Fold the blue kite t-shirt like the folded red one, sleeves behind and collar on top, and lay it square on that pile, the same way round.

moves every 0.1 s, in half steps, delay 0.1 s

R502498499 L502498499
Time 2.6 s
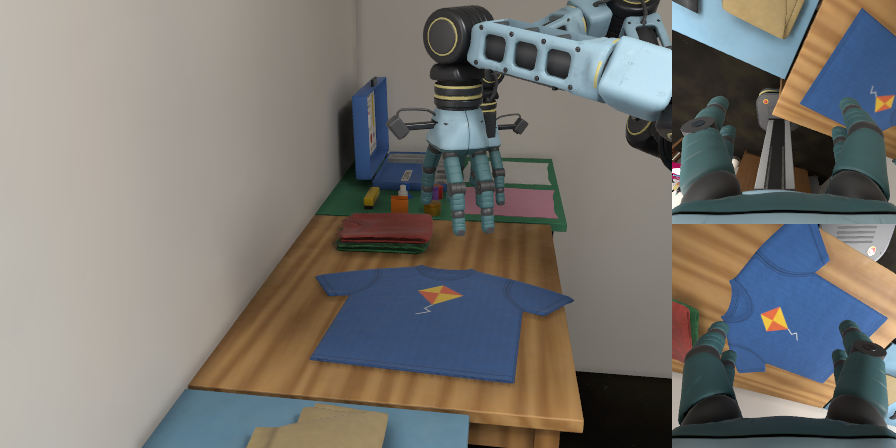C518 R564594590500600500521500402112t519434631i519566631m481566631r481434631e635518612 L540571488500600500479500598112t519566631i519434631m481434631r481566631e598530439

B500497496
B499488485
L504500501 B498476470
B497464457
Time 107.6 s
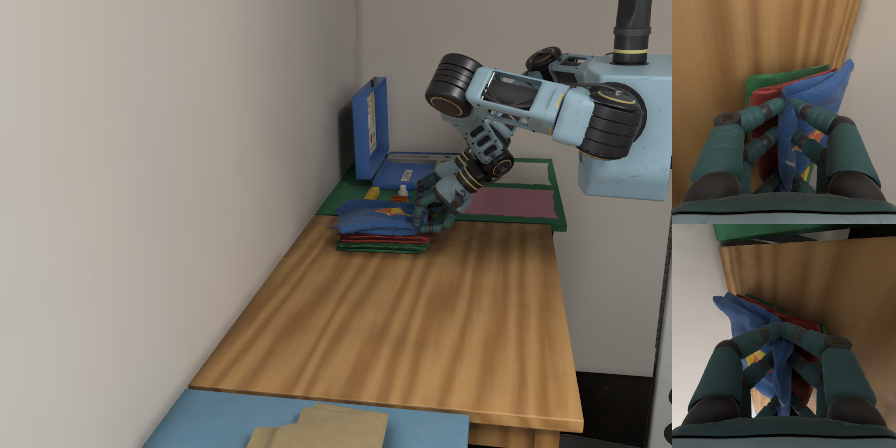C518 R549634688430572505571570492000t519493627i519502626m481507628r481489630e633562737 L546635658431572512429430508000t518510629i519494627m481492628r481510629e555548598

R509500498e506506502 L509500498499500496500
R507500498e504504501 L507500498
R505500497 L505500497
hold
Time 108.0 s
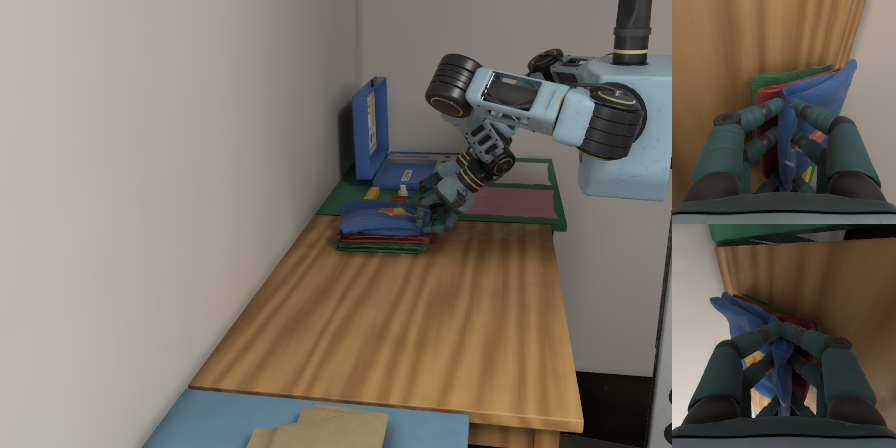C518 R550635688431573504572569491000t519493627i519502626m481507628r481489630e634563737 L547635658432573511428432508000t518510629i519494627m481492628r481509629e555548598

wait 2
R503500497501500498500t500518490i500476483m500469479r500535476 Lt501477486i500531477m500534475r500464474
Rt500516491i500478485m500471481r500533478 Lt501478487i500530478m500533476r500465475
R505500497t500511495i500485491m500478488r500526485 L503500497t501483492i500522487m500525485r500473484
Rt500498501i500502501m500496498r500508496 Lt501497499i500503498m500506497r500492496
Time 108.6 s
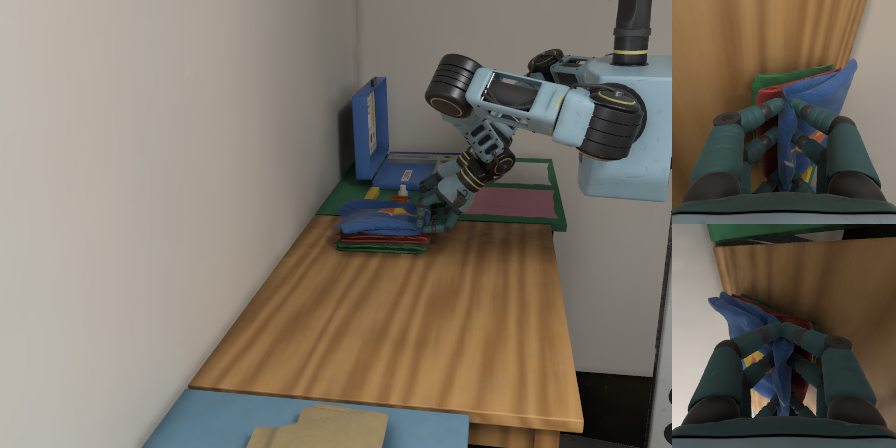C518 R550635688432573505573568491000t519493628i519503626m481508629r481489630e634563737 L547635658432573511428432508000t518510629i519494628m481492629r481510629e555548598

R506498500501498498500t500490503i500514504m500509502r500494500 L505500497501500498500t501507502i500489503m500492502r500507501
R507498498501498496500t500488503i500516504m500512502r500492501 L507500498t500511503i500485504m500488503r500511502
R507498498499500496500t500489502i500515504m500514502r500489501 L507500498499500496500t500513502i500483503m500486502r500513502
R507500498500500494500t500493501i500510502m500513502r500491501 L507500496500500494500t500508501i500486503m500485502r500511502
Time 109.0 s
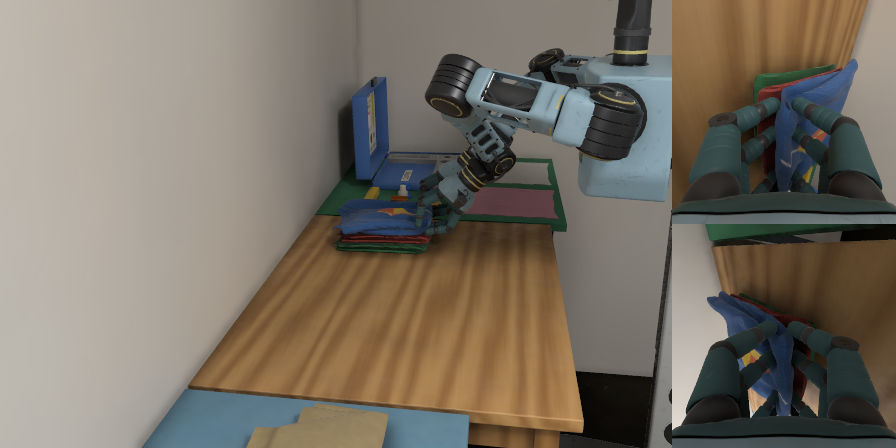C518 R551635688433574504574567492017t519482631i519515630m481516630r481482631e634562737 L548635658433574511427432508018t518520631i519486630m481485630r481518631e555548598

R507502498t500495500i500511501m500514501 L507502498t500504500i500484502m500484501r500506500
R507502498500500494500t500495500i500512501m500515501r500495500 L507502498500500494500t500504500i500483502m500483501r500505500
R509502498t500495500i500512501m500515501 L509504498i500483501m500484501
R509502498500500494500t500494500i500514501m500516500r500495500 L509504498500500494500t500505500i500482501m500483501r500504500
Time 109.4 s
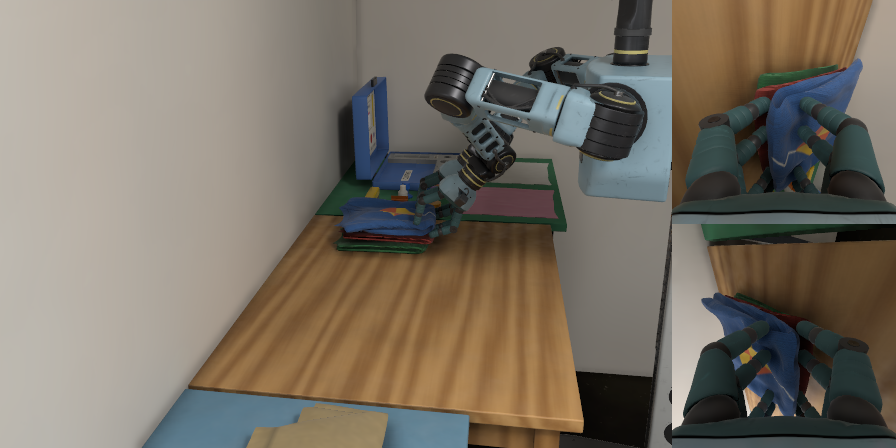C518 R552634688435576504576565492031t519475631i519523630m481526631r481475631e634561737 L549635658436576511425435509034t519525631i519475631m481474630r481525631e555548597

R509504498500500494500i500513501m500514500 L509504498i500484501m500486501r500503500
Rt500495500i500515500m500507500r500495500 L507500498500500494500t500505500i500492500m500497500r500505500
R507502498499500496500i500508500m500498500r500496500 L507500496i500503500m500504500
R507498496499500496500t500496500i500501500r500496500 L509498496500500494500t500504500m500505500r500504500
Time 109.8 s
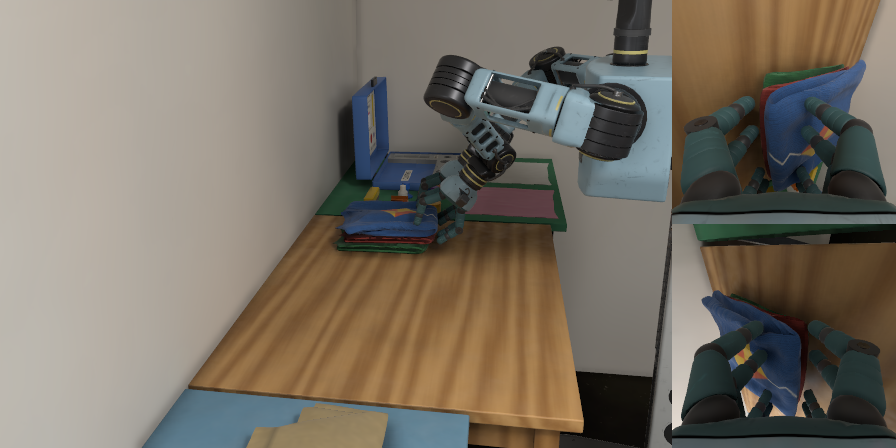C518 R553635688438578504578562491050t519470631i519536631m481537631r481471631e634561737 L550635658438578511423437509052t519530631i519462631m481464631r481530631e554549597

R511494497498500491500i500497500m500495500r500497500 L511494497500500492500m500504500r500503500
R513490497499500487500t500497500i500498500m500498500r500497500 L513490497499500487500t500503500i500502500m500501500r500503500
R516486496498500485500 L514488495498500485500
R516486496498500483500t500498500i500501500m500502500r500497500 L516486496498500485500t500502500i500498500m500498500r500503500
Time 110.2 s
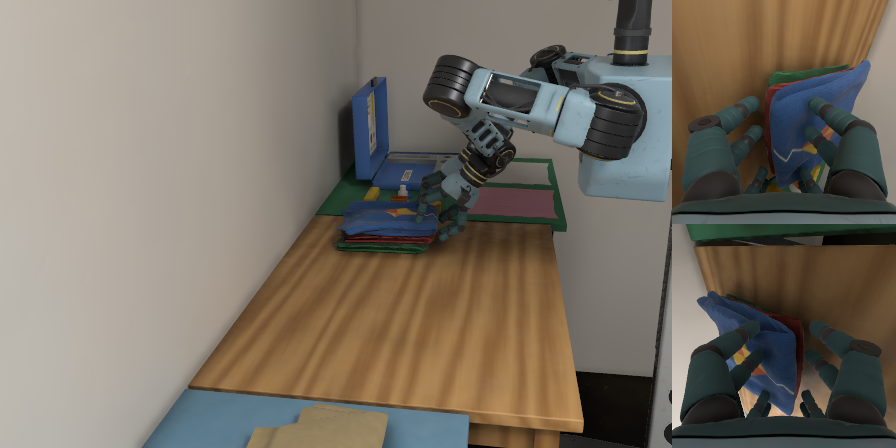C518 R555634688442582503581558491051t519467631i519534631m481533631r481468631e635559737 L552634658443581510419442509051t519533631i519467631m481467631r481533631e554548595

R516486496498500483500r500497500 L516486496498500485500
R516486496498500483500t500498500r500497500 L516484496498500483500t500502500m500498500r500503500
R514478495498500483500i500501500 L516478496498500483500r500502500
R514472495499500481500t500498500i500502500m500502500r500498500e493470496 L514472495497500481500t500502500i500498500m500498500r500502500
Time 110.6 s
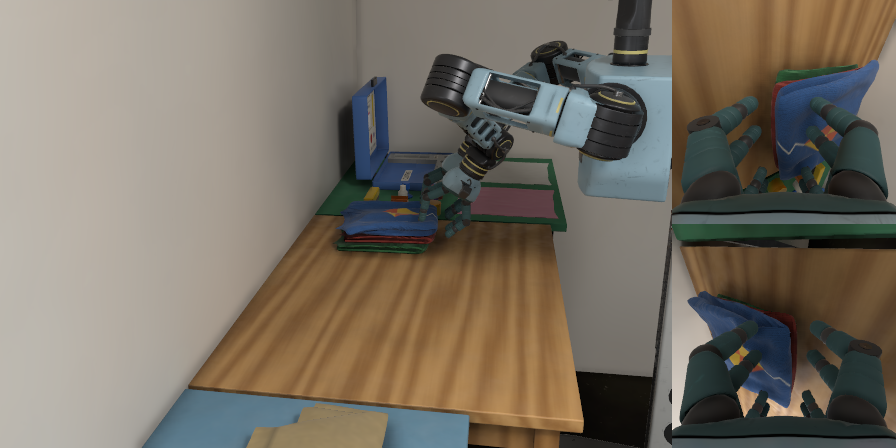C518 R558632687450587502586550490054t519465631i519535631m481535631r481465631e635557737 L554632657450586509414450510054t519535631i519465631m481465631r481535631e552547592

R511464497499500481500 L511466497497500481500
R512462495497500481500r500498500 L511464497497500479500m500498500r500502500
R512462495497500479500t500499500 L511464497497500479500t500501500
R509462496497500479500i500501500m500501500 L511462497499500479500i500499500
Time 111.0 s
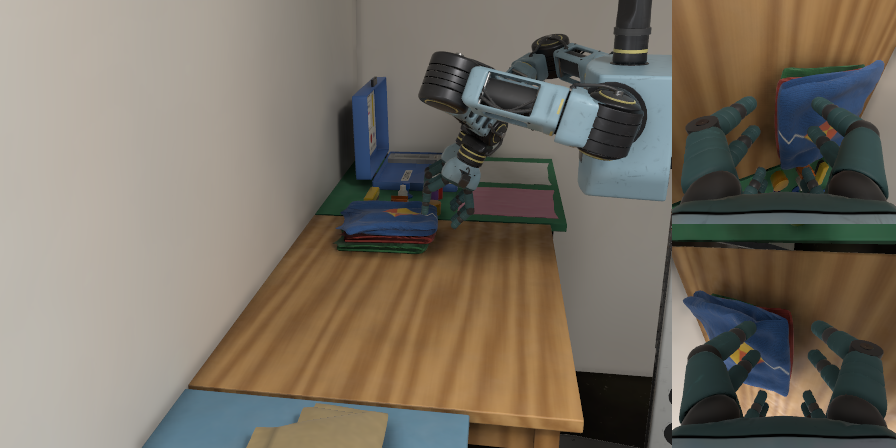C518 R560627687460592501591540490057t519464631i519536631m481536631r481463631e634552737 L556627657461592508409460511057t519536631i519464631m481463631r481537631e551545588

R501458498497500479500 L501458498499500481500
R492454498497500479500t500499500i500501500m500501500r500499500 L492452500497500481500t500501500i500499500m500499500
R484448500497500479500 L484448500497500479500
R480448499497500481500i500501500m500501500 L479448501497500479500i500499500m500499500r500501500
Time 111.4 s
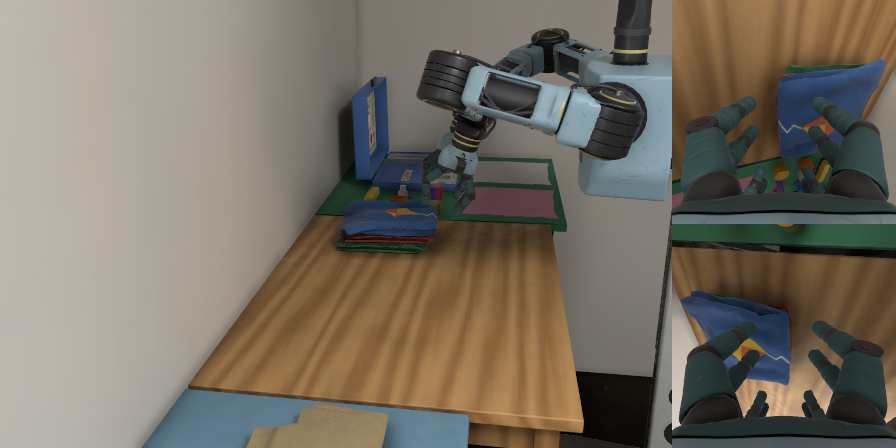C518 R559620687471596500595528489058t519463631i519537631m481537631r481463631e631548735 L556619657471596507405471511058t519537631i519463631m481463631r481537631e549544584

R479446501497500481500 L479448501497500479500
R477448500497500481500 L477448500499500481500
R468454502499500481500 L468454502498500483500
R458460503498500483500e452478471 L458460503498500485500
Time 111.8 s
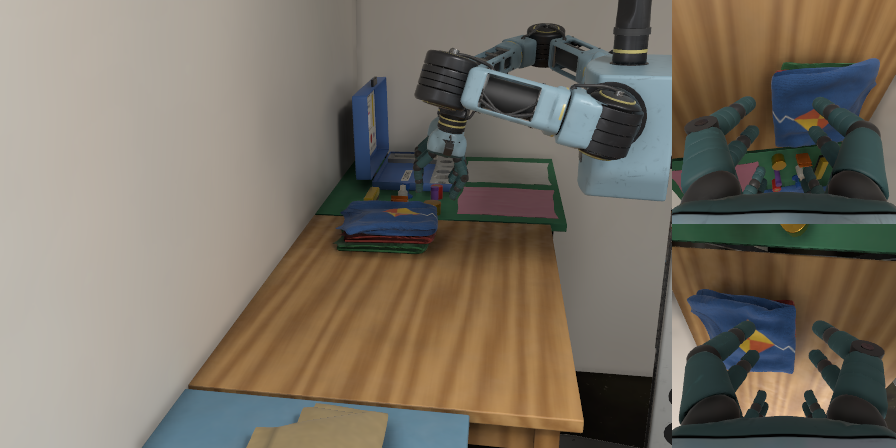C518 R556612688482598499598517489059t519463631i519537631m481537631r481463631e627545732 L552611658482598506402482511059t519537631i519463631m481463631r481538631e548543580

R449464503498500485500 L449466505498500485500
R445466504499500487500 L445468506500500485500
R445468504499500487500 L445468506500500485500
R445470504499500487500 L445470504499500487500
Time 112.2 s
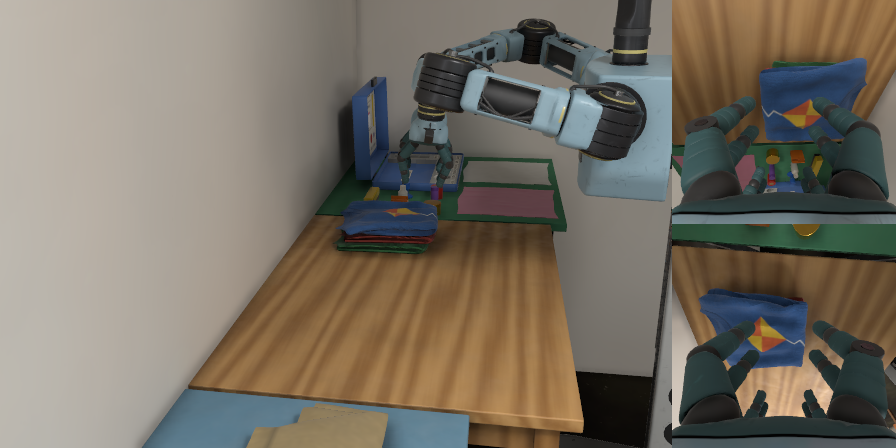C518 R547606689491600498599509489059t519463631i519537631m481537631r481463631e618542727 L544606659491600505401491511059t519538631i519463631m481463631r481538631e548544580

R449476503499500489500 L451476503499500489500
R456482503498500491500 L455484505500500492500
R460488502 L460488504500500494500
R462490504499500496500 L460490504499500496500
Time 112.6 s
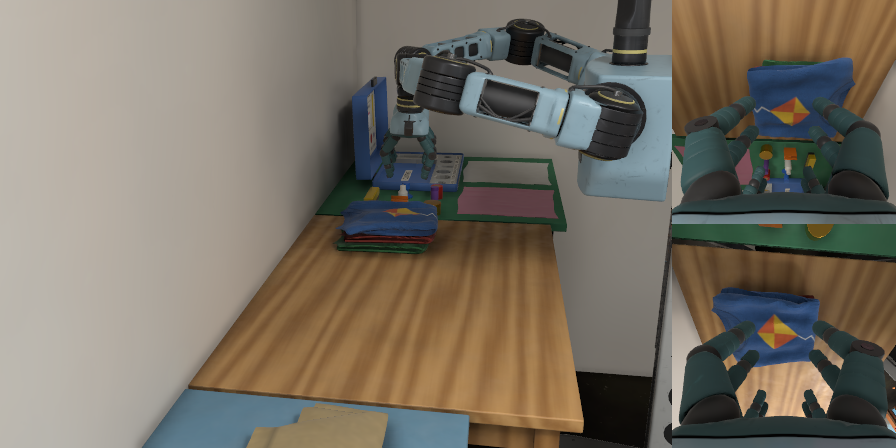C518 R539603689497600497599502489059t519463631i519537631m481537631r481463631e611542721 L536603659497600504401497511059t519538631i519463631m481463631r481538631e548545581

R460492504499500496500 L460492504499500496500
R462492502501500496500 L462492502499500496500
R467494501501500496500 L468494502
R475496501 L475496501
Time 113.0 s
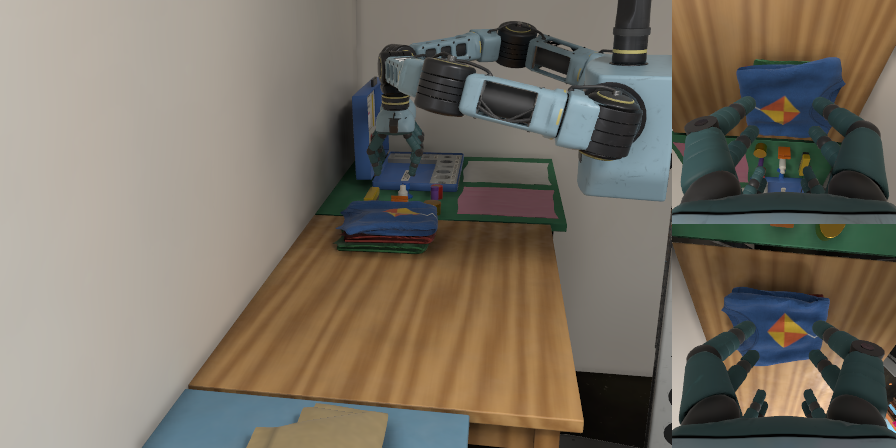C518 R533602690500600496599499489059t519463631i519537631m481537631r481463631e605543716 L529602660500600503401500511059t519538631i519463631m481463631r481538631e549546584

L485498500
hold
hold
hold
R504498499t500497500i500503500m500503500r500497500 L503498497t500503500i500497500m500497500r500503500
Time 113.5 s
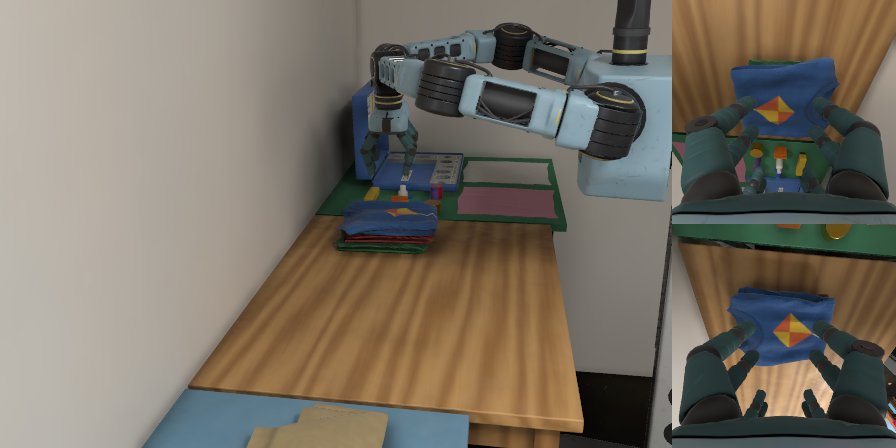C518 R531602690501600497599499489059t519463631i519537631m481537631r481463631e604543714 L527602660500600503401500511059t519538631i519463631m481463631r481538631e549547585

R506498500t500495500i500505500m500505500r500495500 L506498493t500505500i500495500m500495500r500505500
R514496502 L513496489
R522494504t500495500i500505500m500505500r500495500 L519494484t500505500i500494500m500494500r500505500
R529492508i500504500m500504500r500496500 L526492480r500504500
